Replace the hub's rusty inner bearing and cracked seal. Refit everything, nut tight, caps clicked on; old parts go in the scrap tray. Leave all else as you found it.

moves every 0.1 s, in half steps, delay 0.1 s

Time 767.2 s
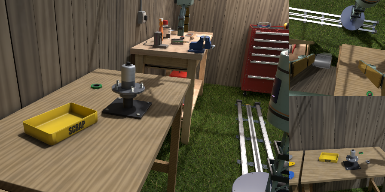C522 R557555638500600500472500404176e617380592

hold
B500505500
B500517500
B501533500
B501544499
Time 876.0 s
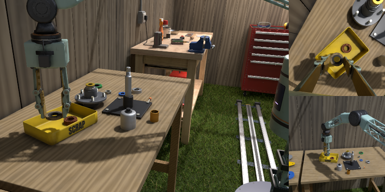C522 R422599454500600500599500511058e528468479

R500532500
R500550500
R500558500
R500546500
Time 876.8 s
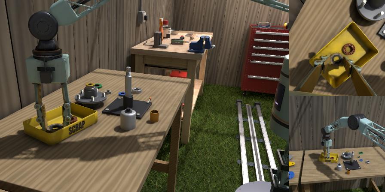C522 R422611454500600500599500511058e526476479

R500502500500500500511
hold
hold
hold
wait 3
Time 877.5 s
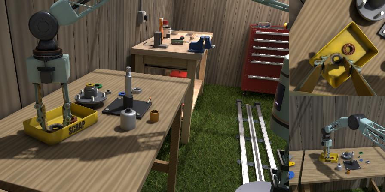C522 R422611454500600500599500511060e526476479

hold
hold
hold
R500486500
R500472500
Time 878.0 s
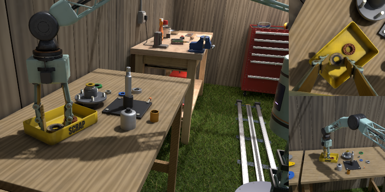C522 R422612454500600500599500511069e526476479

R500446500
R501428503500498500500
R503406515500490500500
R506402534499482497500
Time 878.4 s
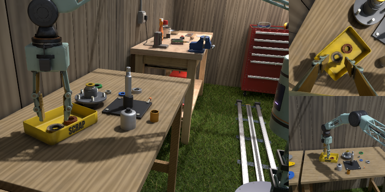C522 R422602454499600500599501512069e528469479

R508422565499480497500
R510450594499480497500
R514478610499478497500
R515494616501478498507
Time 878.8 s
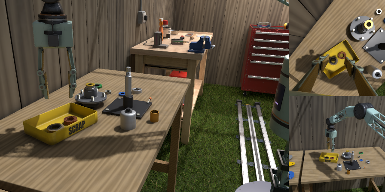C522 R424585469499600500596501528069e531454487

R515502616501480498500
R515500616502480497500
R514500615502480497500
R515500616501478498500
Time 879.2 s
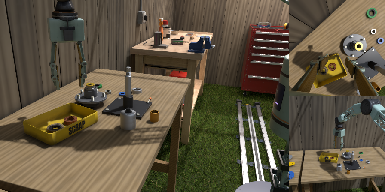C522 R427585494499600499591501542076e532447501

R515502616503478499500
R514502615503480499500
R515500613503480499500
R515500616503480499500
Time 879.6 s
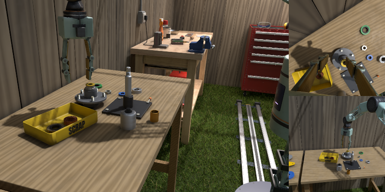C522 R430585518500600499583501556076e534443516

R514500615503480499500
R515502613501480498500
R516502614501480498500
R515502616502480501500
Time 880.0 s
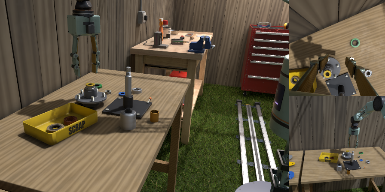C522 R433585539500600499574501567076e535442530

R514508615502480501500
R514518610503480499500
R511546595503478499500
R510568573503478499500
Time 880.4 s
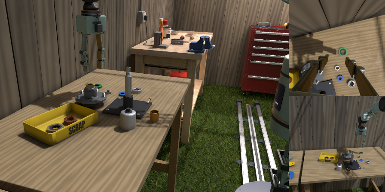C522 R436587563500600499563501578076e537443544

R505570542502480501500
R502552517502482501500
R499526502503488502500
hold
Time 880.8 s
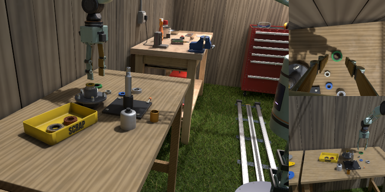C522 R438600574500600498550501586076e534452551

hold
R500498500
R500504500
R500524500
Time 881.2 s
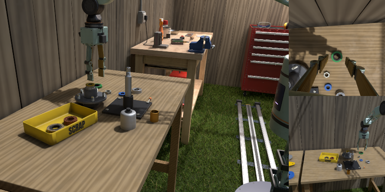C522 R438601574500600500549500587076e534452551

R500544500
R500556500
R500548500
R500528500
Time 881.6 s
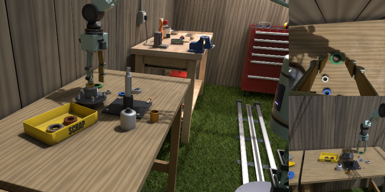C522 R438610574500600500549500587076e532457551

R500510500
hold
hold
R500502500500500500460
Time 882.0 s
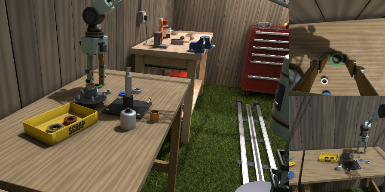C522 R438612574500600500549500587076e531459551

R500500500500500500460
R500500500500500500460
R500500500500500500460
R500500500500500500460
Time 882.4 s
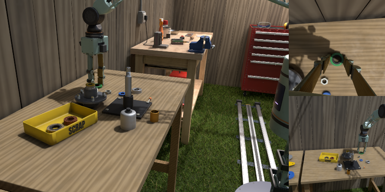C522 R438612574500600500549500587058e531459551

R500500500500500500490
R500498500500500500490
R500486500500500500490
R502470497
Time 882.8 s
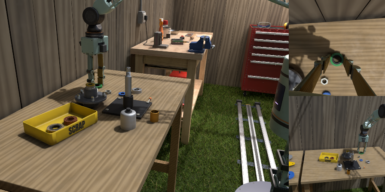C522 R438612574500600500549500587057e531459551

R512446484
R522432467
R537430445
R548438431
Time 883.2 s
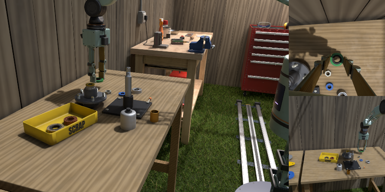C522 R441601569498600500549501587057e535449549

R551446425
R552446424
R552446424
R552446424
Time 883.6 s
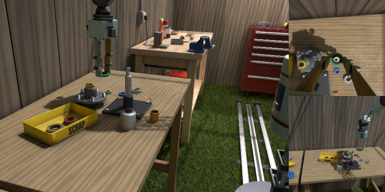C522 R452589553498600501549500587057e543431539

R552446424
R552446424
R551446425
R551446425
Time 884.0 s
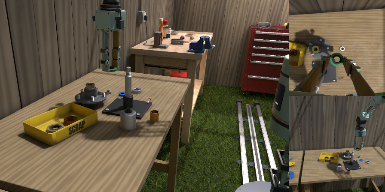C522 R463577537498600501549500587057e551417529

R552448424
R552446424
R552446424
R551450425
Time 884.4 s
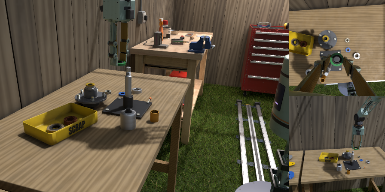C522 R473566521498600501549500587057e562404520

R546466430
R540486440
R525510461
R511524481
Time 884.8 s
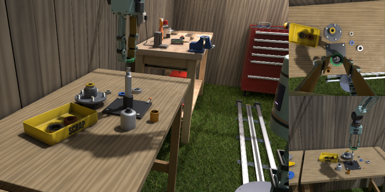C522 R483560508499600501549500587057e570396511

R503522495
hold
hold
hold
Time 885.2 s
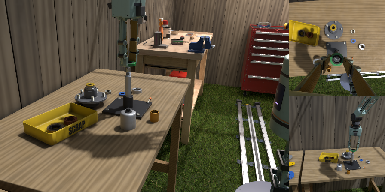C522 R484564506500600500549500587057e569397510

R498522499
R498544499
R497564501
R500566500
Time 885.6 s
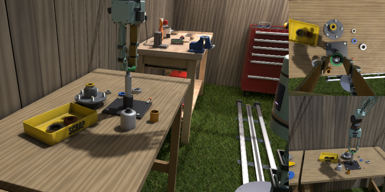C522 R483570506500600500549500587057e566400510

R500574500
R500580500
R500584500
R500582500
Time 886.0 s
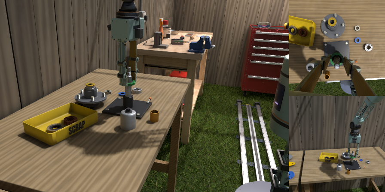C522 R483586506501600500549500587057e558408510

R500562500
R500534500
R500510500
hold
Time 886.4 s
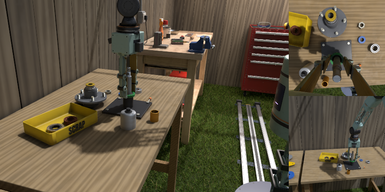C522 R483597506500600500549500587057e551416510

hold
R500500500500500500515
hold
hold
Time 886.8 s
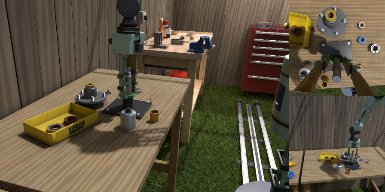C522 R483597506500600500549500587061e551416509

hold
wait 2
R500488500
R500470500
R501442498
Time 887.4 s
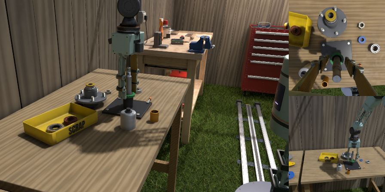C522 R483597506500600500549500587072e552416509

R500422500
R500410500
R500406500
R500406500
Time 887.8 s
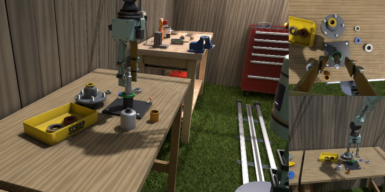C522 R483584506499600500549501587072e560406510

R501408503499500497494
R501418514
R504438533
R508474561
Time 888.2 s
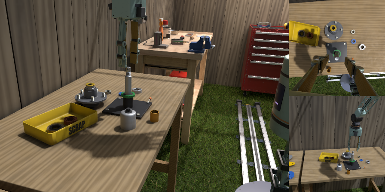C522 R483565507499600500549501587072e570396511

R513506584501500498500
R513534596
R515544597
R515548597
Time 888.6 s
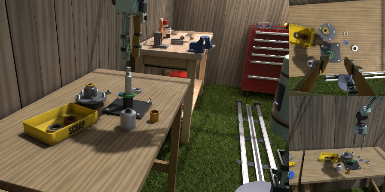C522 R486562523500600499549501587066e571395520

R515548597
R516552595
R514558590
R512568579
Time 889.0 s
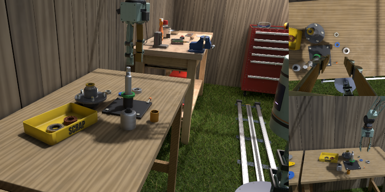C522 R489571541500600499549501587066e567400532

R511580564
R506594545
R504596528
R503578511
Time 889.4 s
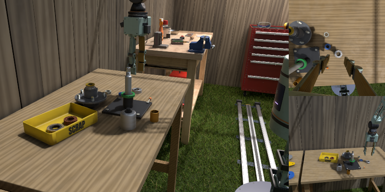C522 R492589557500600499549501587066e560409542

R502552501
R499522497
hold
hold
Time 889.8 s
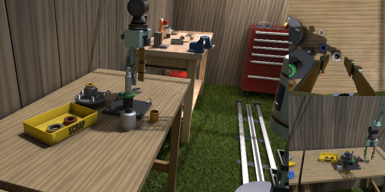C522 R492600559500600499549500587066e554417544

hold
R500502500
hold
R500502500
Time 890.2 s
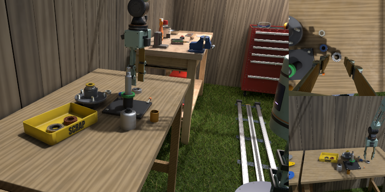C522 R492601559500600500549500587066e554417544

hold
hold
hold
R500524500
R500546500
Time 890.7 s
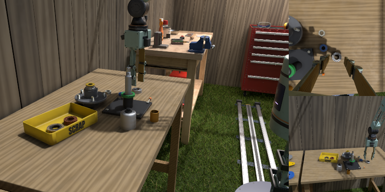C522 R492601559500600500549500587066e554417544

R500558500
R501548498
R501526498
R500510500
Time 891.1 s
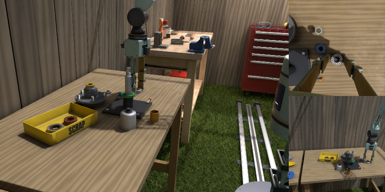C522 R492611559500600500549500587066e549424545

hold
hold
hold
hold
